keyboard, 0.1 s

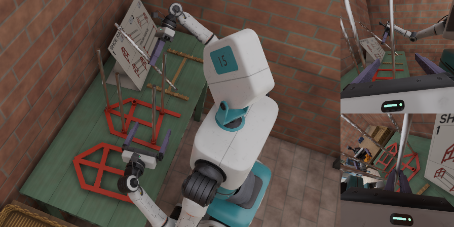R -32 1180 1091, -39 59 -70, -29 65 71, 15. L -17 1188 738, 31 7 95, 94 -13 -30, 128. Base. Camera 1424, 4 82 57, 100 -5 0

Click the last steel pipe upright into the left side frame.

R> a11 s8 i1 q4 j6 x15
